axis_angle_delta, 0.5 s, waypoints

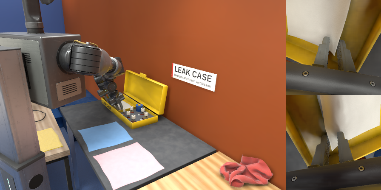R 611 17 824, 31 -16 -94, 84 -42 34, 16. L 702 204 824, 31 -15 -94, -84 41 -34, 16. Base. Camera -450 -830 1427, 80 50 -34, 53 -85 1

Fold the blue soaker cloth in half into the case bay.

right position: -3.1 0.3 8.3; rotation: 0.53 0.85 0.02 3.6
left position: -2.9 0.3 8.4; rotation: 0.48 0.88 0.01 3.4
base: 0.0 0.0 0.0
